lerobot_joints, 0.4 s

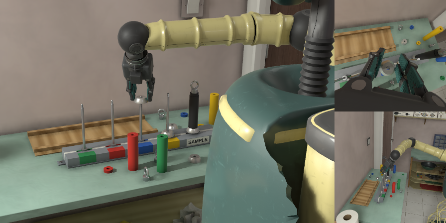R joints 103 22 85 102 71 98 107, 784 21 193, 46 -26 -85, -49 -87 0, 39. Torso joints 547. Base. Camera -543 507 709, 85 -37 -38, -39 -92 2
{"j1.pos": 102.8, "j2.pos": 22.1, "j3.pos": 85.3, "j4.pos": 102.2, "j5.pos": 71.1, "j6.pos": 98.0, "j7.pos": 107.4, "grip.pos": 35, "t1.pos": 547.0, "forward.pos": 0.0, "left.pos": 0.0, "turn_left.pos": 0.0}

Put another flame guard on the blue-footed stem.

{"j1.pos": 98.9, "j2.pos": 22.1, "j3.pos": 81.5, "j4.pos": 103.3, "j5.pos": 66.7, "j6.pos": 94.4, "j7.pos": 110.1, "grip.pos": 33, "t1.pos": 547.1, "forward.pos": 0.0, "left.pos": 0.0, "turn_left.pos": 0.0}
